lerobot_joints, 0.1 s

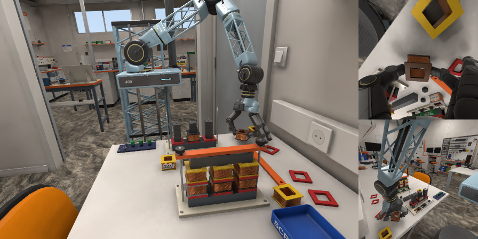R joints -85 57 -36 108 41 30 -21, 437 489 40, 13 -13 -98, 70 72 0, 50, tips 0 -39 166, 30 112 168, 0 35 165, -30 110 169. Torso joints 535. Camera 1231 133 430, -94 7 -34, 9 99 -6
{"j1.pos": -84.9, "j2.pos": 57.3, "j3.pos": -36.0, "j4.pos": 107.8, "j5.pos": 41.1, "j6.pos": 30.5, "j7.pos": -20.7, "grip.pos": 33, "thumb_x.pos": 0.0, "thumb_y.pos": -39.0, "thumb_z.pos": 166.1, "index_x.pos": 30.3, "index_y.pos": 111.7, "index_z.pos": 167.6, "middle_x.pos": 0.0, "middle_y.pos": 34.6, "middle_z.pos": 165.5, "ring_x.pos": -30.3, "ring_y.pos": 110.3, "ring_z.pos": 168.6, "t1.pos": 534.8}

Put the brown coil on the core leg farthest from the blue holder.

{"j1.pos": -85.5, "j2.pos": 50.2, "j3.pos": -33.4, "j4.pos": 115.0, "j5.pos": 36.6, "j6.pos": 24.6, "j7.pos": -32.7, "grip.pos": 23, "thumb_x.pos": 0.0, "thumb_y.pos": -28.2, "thumb_z.pos": 161.7, "index_x.pos": 30.3, "index_y.pos": 105.4, "index_z.pos": 171.3, "middle_x.pos": 0.0, "middle_y.pos": 19.5, "middle_z.pos": 159.6, "ring_x.pos": -30.3, "ring_y.pos": 106.3, "ring_z.pos": 171.6, "t1.pos": 535.6}
